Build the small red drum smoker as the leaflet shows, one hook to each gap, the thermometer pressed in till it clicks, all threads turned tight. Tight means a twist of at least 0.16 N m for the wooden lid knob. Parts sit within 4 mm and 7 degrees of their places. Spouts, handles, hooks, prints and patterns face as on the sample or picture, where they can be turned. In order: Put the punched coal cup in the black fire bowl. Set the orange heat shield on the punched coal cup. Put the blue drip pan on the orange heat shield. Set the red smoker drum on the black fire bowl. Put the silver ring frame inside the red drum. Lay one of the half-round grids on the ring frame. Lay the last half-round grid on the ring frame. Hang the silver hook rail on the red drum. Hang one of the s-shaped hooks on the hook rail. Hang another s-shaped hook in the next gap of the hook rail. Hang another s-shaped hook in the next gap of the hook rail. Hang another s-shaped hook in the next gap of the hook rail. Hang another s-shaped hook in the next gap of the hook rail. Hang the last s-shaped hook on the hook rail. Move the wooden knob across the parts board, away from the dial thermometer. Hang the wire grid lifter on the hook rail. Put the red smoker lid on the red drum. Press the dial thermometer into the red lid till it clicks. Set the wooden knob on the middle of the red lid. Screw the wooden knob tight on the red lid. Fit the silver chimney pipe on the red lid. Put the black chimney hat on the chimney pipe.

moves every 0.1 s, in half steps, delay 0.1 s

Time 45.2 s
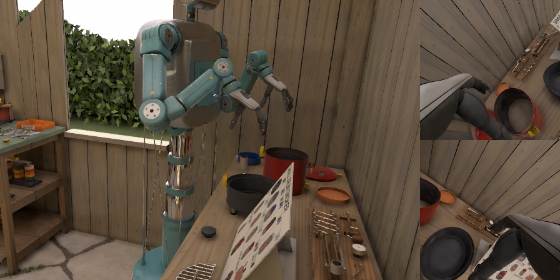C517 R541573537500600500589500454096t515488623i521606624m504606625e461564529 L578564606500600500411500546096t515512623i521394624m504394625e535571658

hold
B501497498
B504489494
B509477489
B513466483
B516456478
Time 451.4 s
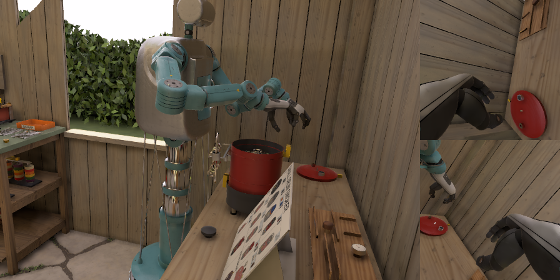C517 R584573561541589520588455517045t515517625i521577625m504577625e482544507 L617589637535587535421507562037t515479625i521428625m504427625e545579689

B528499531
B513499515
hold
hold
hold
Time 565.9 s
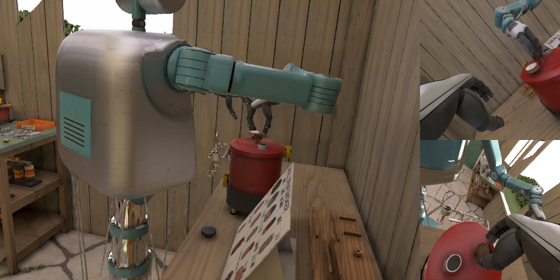C517 R552572541500600500429500570037t515520624i521572625m504573625e573528456 L541573603541590482414544527052t515486625i521419626m504419625e441561594

R536468468500492500500t501500500i500501500m500500501 L440518542497466514500
R540476463500492500500t500505499i500498500m500498500 L440518542497466514500
R534482469500492500500t500500501i500500501 L443516542497466514500
R524488476500494500500t500502500i500499500 L443518542497466514500
R513492487t500507499i500495499m500497499 L440518542497466514500
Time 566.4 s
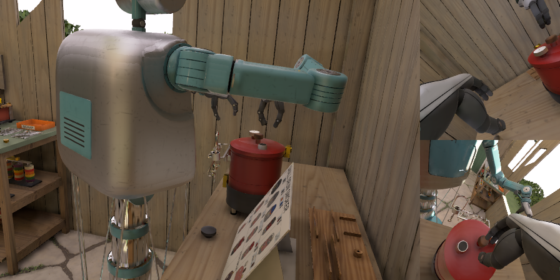C517 R561565533500600500424500565031t515525624i521570625m504571625e573526451 L525578615533594491406533497058t515490625i521417625m504417625e425565597

Rt500499500i500499500m500499500 L440518542498466516500
R500500500i500501500 L440518542498466516500
L442518543497466514500
L442518543497466514500
L442518543497464514500
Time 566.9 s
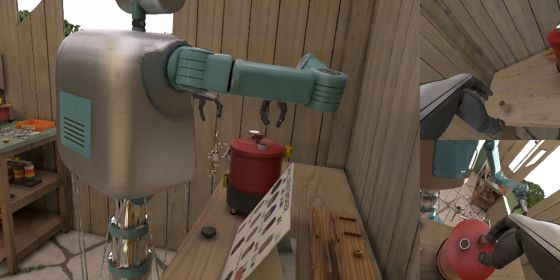C517 R562565532500600500424500565030t515524624i521570625m504570625e573525449 L509583627522597498408520467058t515490625i521417625m504417625e413565598

L442516543498464516500
L442518543498466516500
L442518543497466514500
L443518542497466514500
L445516541497468514500
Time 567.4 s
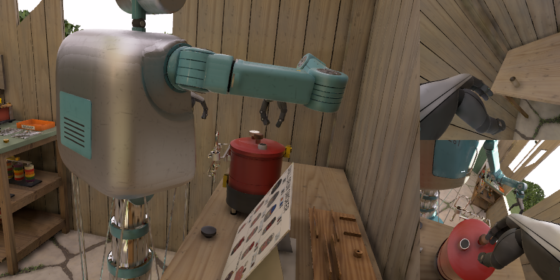C517 R562565532500600500424500565031t515524624i521570625m504570625e573525449 L493587638510600500422508439058t515490625i521417625m504417625e406564598

L450516538499470513500
L462512529500478511500
L474508520500486508500
L487502510500492503500
hold
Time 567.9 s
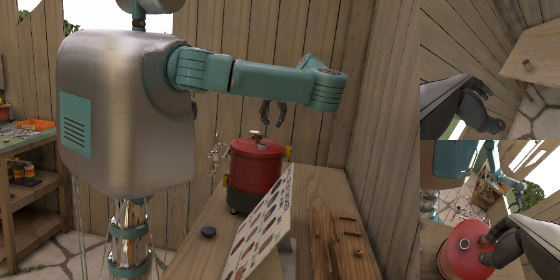C517 R562565532500600500424500565031t515524624i521570625m504570625e573525449 L482591646500600500435500424058t515490625i521417625m504417625e403563599

L500500500
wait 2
B500501497
B500505489
B501510476
B502515463
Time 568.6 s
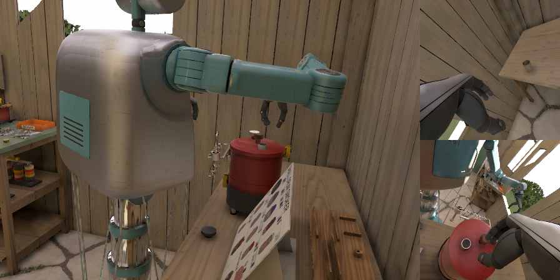C517 R562565530500600500425500567031t515524624i521570625m504570625e572525448 L485591646500600500434500425058t515490625i521417625m504417625e404563600

B502520453
B503524444
B503527436
B504529430
B504531426
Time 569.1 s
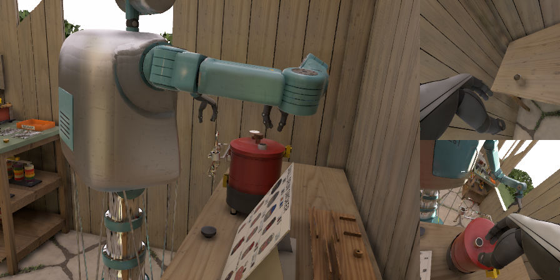C517 R561565518500600500439500579031t515524624i521570625m504570625e555525435 L506591646500600500422500438058t515490625i521417625m504417625e419563615

B504531424
B504530425
B505529429
B504528434
B503525441
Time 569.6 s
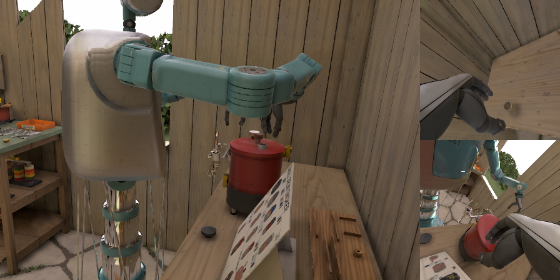C517 R554565498500600500466500594031t515524624i521570625m504570625e526525421 L541591636500600500406500465058t515490625i521417625m504417625e446563633

R500500500 L498500500500500500500 B502521449
B502516460
B501512471
B501507484
hold
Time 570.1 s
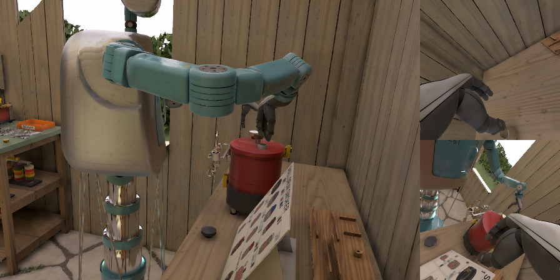C517 R549565488500600500481500598031t515524624i521570625m504570625e506525417 L558591627500600500402500480058t515490625i521417625m504417625e465563640

hold
hold
hold
hold
R500502500500506500500t500497500i500502500m500502500 L498502516
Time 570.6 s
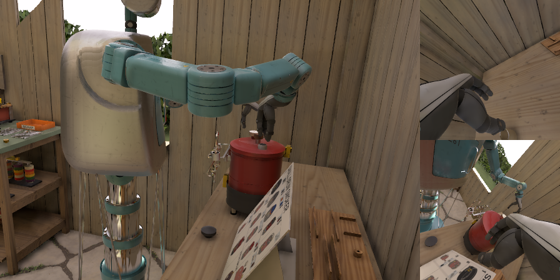C517 R549565488500600500482500598031t515524624i521570625m504570625e506525417 L558591627500600500402500480058t515490625i521417625m504417625e466563640

R498504500500514500500t500492500i500508500m500508500 L497506530
R496506500500524500500t500486500i500513500m500513500 L493526540
R496506500500530500500t500484500i500515500m500515500 L493550543500502500500
R496506498500532500500 L493570547
R496506500500534500500 L493580547
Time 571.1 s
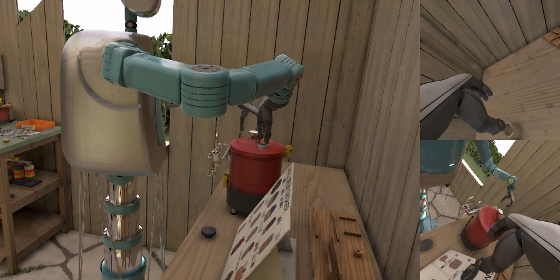C517 R548566488500600500500500600059t515510624i521584625m504584625e503525414 L557598636500600500402500481058t515490625i521417625m504417625e463563642

R494508499500534500500 L493586543
R494508499500534500500 L495588540
R496508500500532500500 L496584534500502500500
R496506498500528500500 L495576526
R498504498500522500500 L496560516
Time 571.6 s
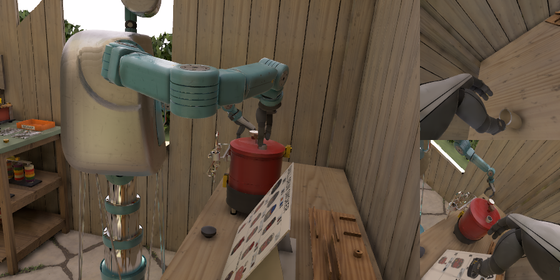C517 R547568488500600500530500595066t515506624i521587625m504587625e498525410 L555620647500600499402500482058t515490625i521417625m504417625e459567640

R498504500500514498500 L499540508
R498502500500506500500 L500518504
R500500500500502500500 L500506502
L500502500
R500500500
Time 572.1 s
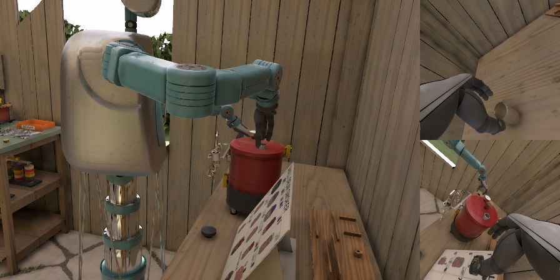C517 R546568488500600500539500592066t515506624i521587625m504587625e496525408 L555628649500600500402500482058t515490625i521417625m504417625e460569638

hold
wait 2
L500516500
L500532498502500500500
L500538498
L500532500
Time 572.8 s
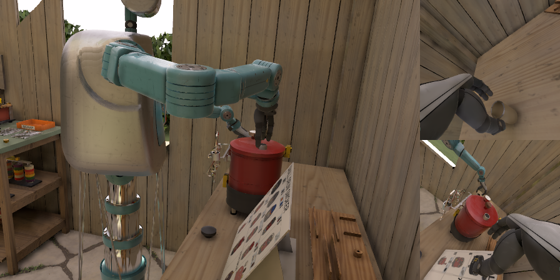C517 R546569488500600500538500592066t515506624i521587625m504587625e496525408 L555631648500600500402500482058t515490625i521417625m504417625e460570637

L500528500
L500522500t500497500i500503500m500503500
L500514500t500491500i500508500m500508500
L500508500t500488500i500512500m500512500
Lt500488500i500512500m500511500
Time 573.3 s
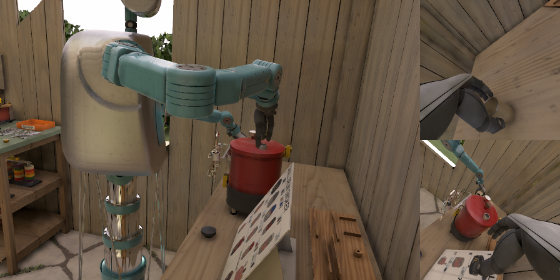C517 R546569488500600500538500592066t515506624i521587625m504587625e496525408 L555638648500600501402500482049t515485625i521421626m504422625e462572635

Lt501498500i500502500m500501500
Lt501494498i500504499m500502499
Lt501490498i500506499m500503499
Lt501487497i500508498m500505499
Li500509498m500505499
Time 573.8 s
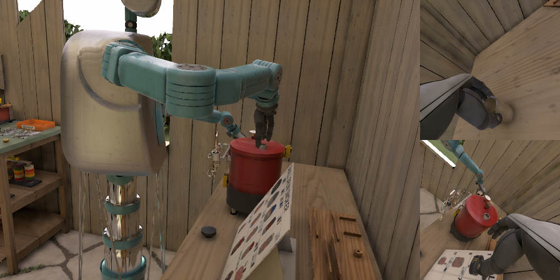C517 R546569488500600500538500592066t515506624i521587625m504587625e496525408 L555638648500600501402500482034t515477624i521428625m504428625e462572634

Lt501488498
hold
hold
hold
L500478500
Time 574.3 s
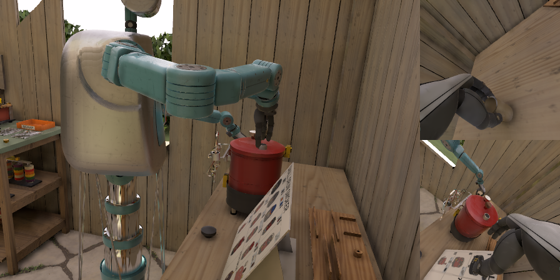C517 R546569488500600500538500592066t515506624i521587625m504587625e496525408 L555638648500600501402500482033t515477624i521429625m504429625e462572634

L502454498
L505428494
L510412487
L521406470
L531406455
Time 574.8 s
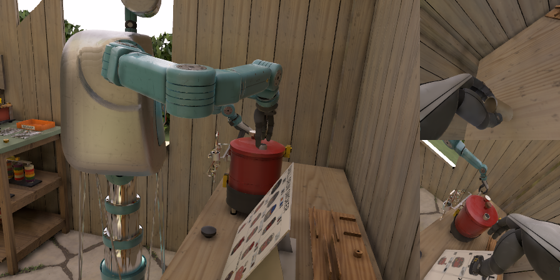C517 R546568488500600500538500592066t515506624i521587625m504587625e496525408 L557622646500600501402500482033t515477624i521429625m504429625e460569638

L537412440
L538420432
L537426424
L535430419
L532434415500504500500
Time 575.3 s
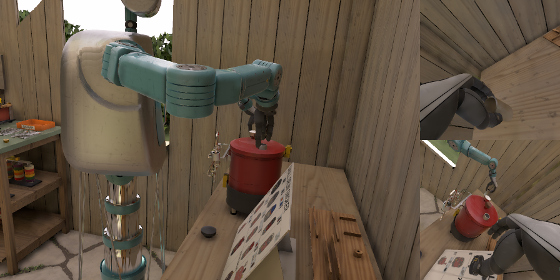C517 R546569488500600500538500592066t515506624i521587625m504587625e496525408 L566600629500600501402500482033t515477624i521429625m504429625e470566636

L530438413500508500500
L526440408500516500500
L523444406500526500500
L517446403498534500500
L513448401498536500500
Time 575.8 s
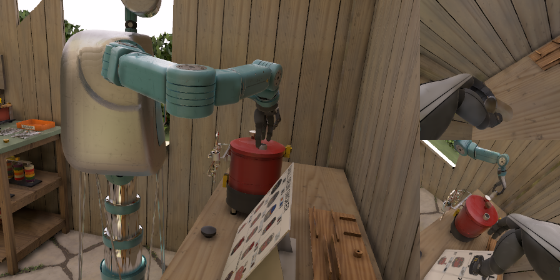C517 R546569488500600500538500592066t515506624i521587625m504587625e496525408 L573584605500600501400500497033t515477624i521429625m504429625e483562627

L508450398500536500500
L502454398500534500500
L498456397500534500500
L492456396498536500500e534476464
L485458398498536500500e532476463
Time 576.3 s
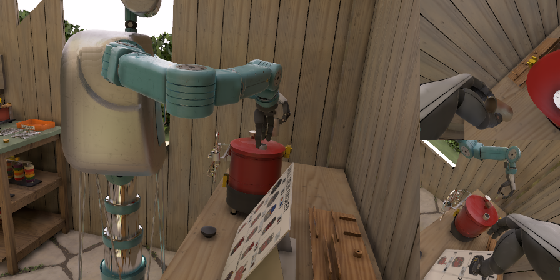C517 R546569488500600500538500592066t515506624i521587625m504587625e496525408 L574573581500600501403500525033t515477624i521429625m504429625e494557617

L479462397500534500500
L474468396500534500500
L470468396500536500500e524476463
L463472397498536502500e523470470
L457476401498534502500
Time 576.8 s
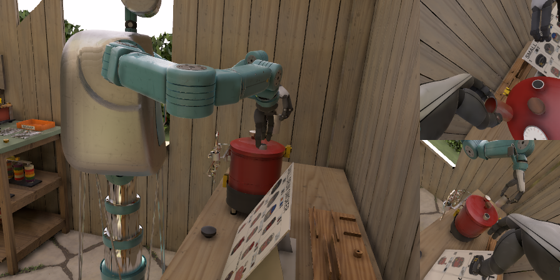C517 R546568488500600500538500592066t515506624i521587625m504587625e496525408 L567563550501600501418500558033t515477624i521429625m504429625e501552607

L450484406500534500500
L450492412500532500500
L458510431500526500500
L467524454498520500500
L482530478
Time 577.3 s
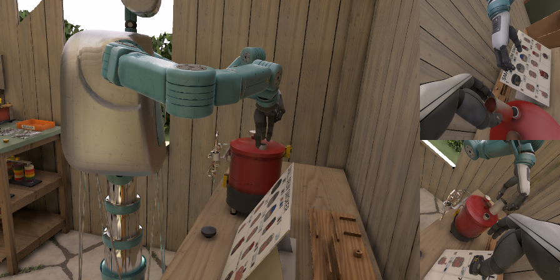C517 R546569488500600500538500592066t515506624i521587625m504587625e496525408 L556561529501600501437500578033t515477624i521429625m504429625e504549597

L493528493500504502500
L498518500
hold
L502500500
Lm501505499
hold
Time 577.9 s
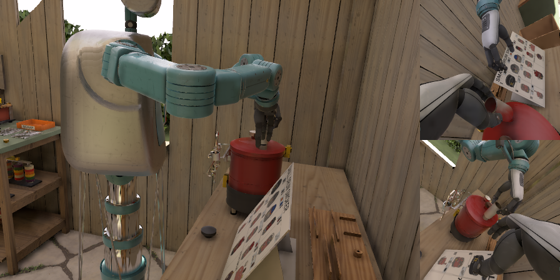C517 R546569488500600500538500592066t515506624i521587625m504587625e496525408 L554566527500600501440499580033t515477624i521429625m504429625e503553596

hold
hold
L500502500500500498500t501480495i499513497m500507498
L502506500502498496500t502473491i499518495m500510496
L502510502502498496500t502472491
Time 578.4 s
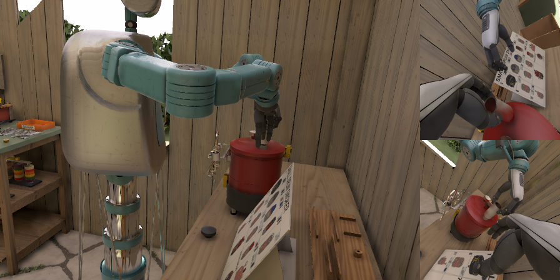C517 R546569488500600500538500592066t515506624i521587625m504587625e496525408 L554567527501600501440500580032t515477624i521430625m504429625e503553596

L500512502t502472491i499519495m500511496
L500512500
L500512500
L500512500
L500514500
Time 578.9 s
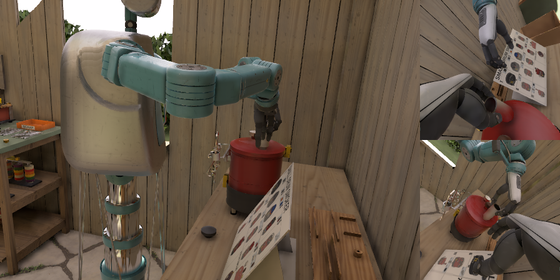C517 R546568488500600500538500592066t515506624i521587625m504587625e496525408 L554569527502600501439500579031t515476624i522430625m504430625e502554597

L500516500
L502518500
L502520500
L502520502
L500518502
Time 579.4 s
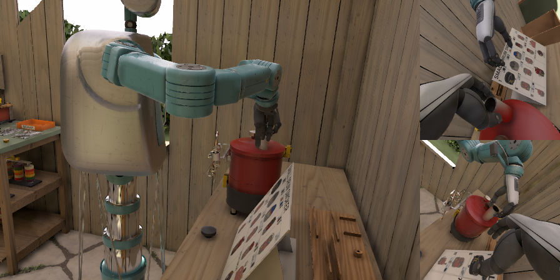C517 R546568488500600500538500592066t515506624i521587625m504587625e496525408 L554572527502600501439500579031t515476624i522430625m504430625e501555597

hold
hold
L502518500t504472491
L502522500
hold
hold
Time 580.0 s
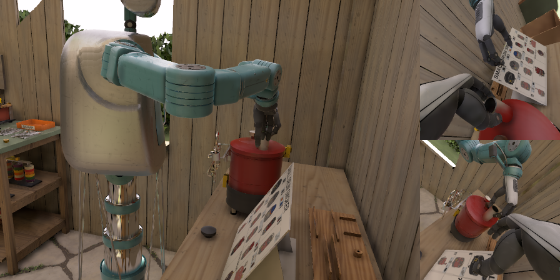C517 R546568488500600500538500592066t515506624i521587625m504587625e496525408 L554572527503600501439501579031t515477624i522431625m504431624e501556597

hold
L500508502
L500498502t503478494i499512497m501507499
L500498500t501492499i499504499m500503500
L500498500t500501500i500499500m500500499
Lt500501500m500499499
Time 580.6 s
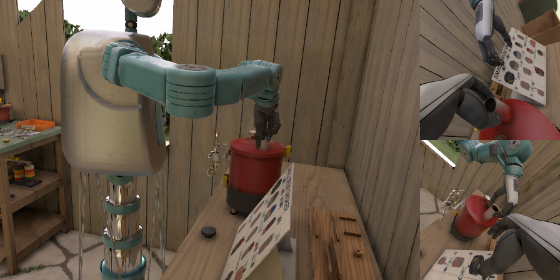C517 R547569488500600500538500592066t515506624i521587625m504587625e496525408 L554572527502600502439500579032t515478624i521431625m504430625e501556597

Lt500502500i500499500m500498500
Lt500502500i500498500m500498500
Lt500504500i500495500m500495500
Li500495500m500495500
Lt500502500m500497501
hold
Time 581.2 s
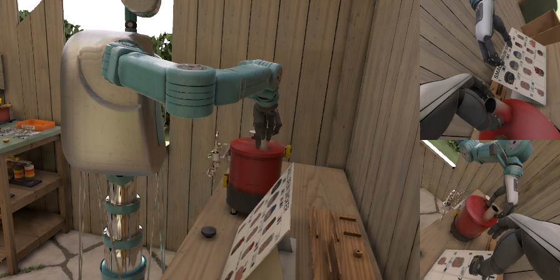C517 R546568488500600500538500592066t515506624i521587625m504587625e496525408 L554572527502600502439500579044t515483625i522425625m504424624e501556597

hold
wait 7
R482514502 L500488500
R461532504 L500474502
R449556506 L500462502
R447578506500498500500e478516485 L499456506500500498500
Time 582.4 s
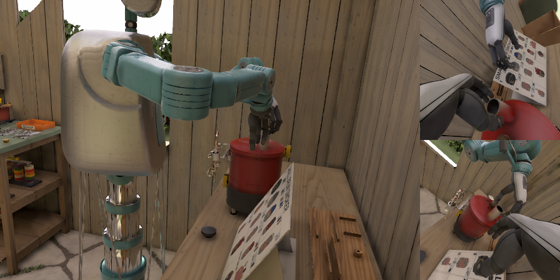C517 R541573488500600500538500592066t515506624i521587625m504587625e494526407 L554568527502600502439500579044t515483625i522424625m504424625e502554597

R447592506 L498462522498500498500
R447594506502498500500 L495470546494498497500e496488550
R447596506502498500500 L492482574493496495500e483494581
R449596506500498500500 L487490593491496495500e468508591
R451598507500496500500 L487496601489496495500
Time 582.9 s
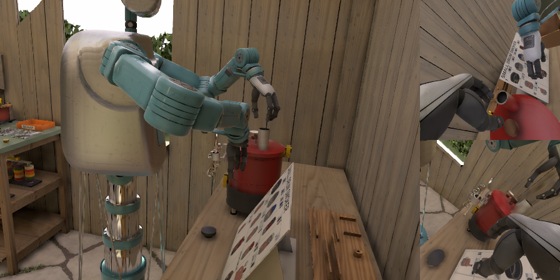C517 R527597490500600500537500593066t515506624i521587625m504587625e489532404 L553560538506600498438505578044t515483625i522424625m504424625e502551606

R453600507 L486500603489494495500
R455600505 L489502599491494495500
R457598505500498500500 L490504589491496495500
R461596504 L492504570493498495500
R467590504500498500500 L495504548496498498500
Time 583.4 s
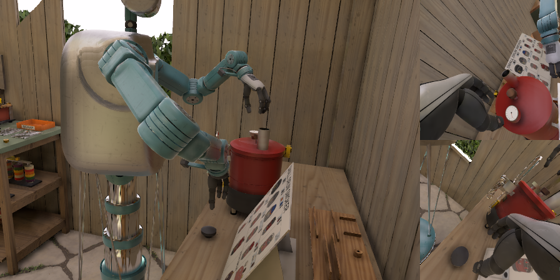C517 R515624492500600500535500594066t515506624i521587625m504587625e487544406 L550560563511599488435516574044t515483625i522424625m504424625e488556627

R478570501 L498502522498498500500
R488548501 L499502506
R496524500 L500500500
R500508500
hold
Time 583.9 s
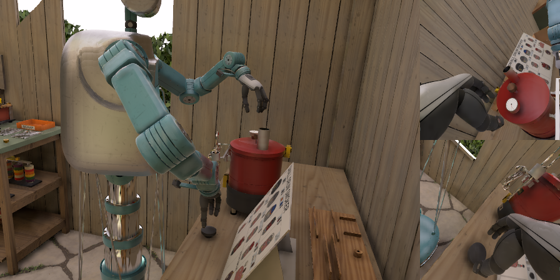C517 R511637492500600500534500594066t515506624i521587625m504587625e485553410 L549561568512598487435518573044t515483625i522424625m504424625e484557632

hold
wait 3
R500516498
R500532496500498500500
R500538496
R502532498
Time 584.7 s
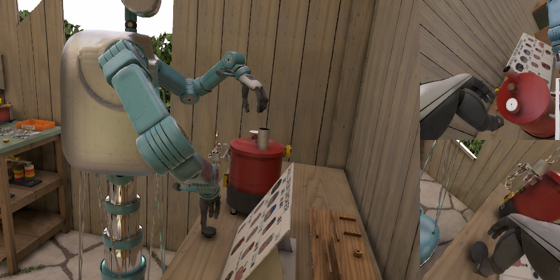C517 R511641492500600500534500594066t515506624i521587625m504587625e485554411 L549561568512598487435518573044t515483625i522424625m504424625e484557632

R500528500
R498524500t500504500i500496500m500497500
R498516500t500510500i500490500m500492500
R500506500t500513500i500487500m500488500
Rt500502500i500497500m500496500
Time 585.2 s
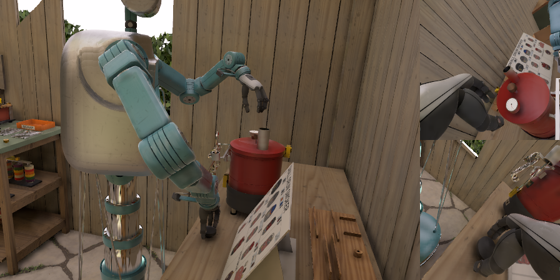C517 R511647491500600500533500594060t515509624i521583625m504585625e485557413 L549561568512598487435518573044t515483625i522424625m504424625e484557632

Rt500504500i500498500m500499500
Rt500508499i500496500m500499500
Rt501514498i499491499m500496499
hold
Rt501512498i499490498m500495499
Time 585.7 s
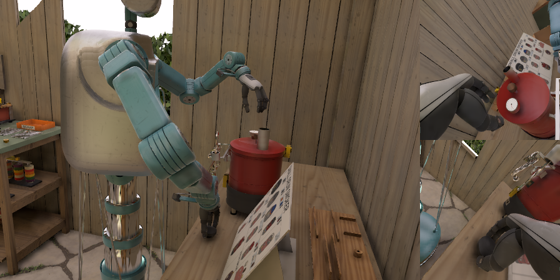C517 R511648491500600500533500594045t515518624i521577625m504578625e485557413 L549561568512598487435518573044t515483625i522424625m504424625e484557632

Ri500490499
hold
hold
R500480500
R502456500
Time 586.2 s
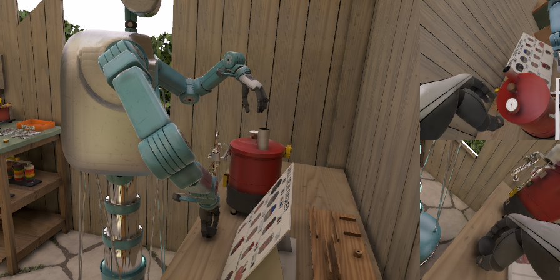C517 R511647491500600500533500594043t515518624i521576625m504577625e485557413 L549561568512598487435518573044t515483625i522424625m504424625e484557632

R510434497500502500500
R519420494
R535412490500504500500
R548410487500506502500e516440482
R558410488500506502500
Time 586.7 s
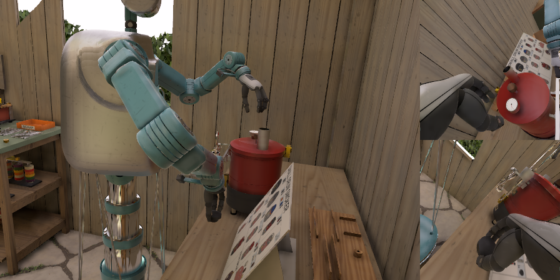C517 R515630490500600500535500594043t515518624i521576625m504577625e486548408 L549561568512598487435518573044t515483625i522424625m504424625e484557632

R561412493500506500500
R563412497500506500500
R564412501500506500500
R564412507500506500500
R561414515500504500500
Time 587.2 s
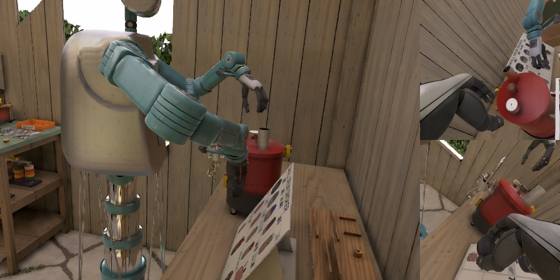C517 R531607489500600500540500591043t515518624i521576625m504577625e490536406 L549561568512598487435518573044t515483625i522424625m504424625e484557632

R560414523500504500500
R557412531500506500500
R552412538500506500500e545470531
R545414545500506500500
R538418555500506500500
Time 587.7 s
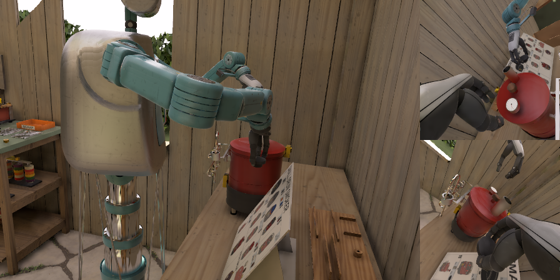C517 R546583495499600500545500590043t515518624i521576625m504577625e500529412 L549561568512598487435518573044t515483625i522424625m504424625e484557632

R533420562500506498500
R526424569500506498500
R519430577500506500500
R511442584500506500500
R503456583500506500500e537470565
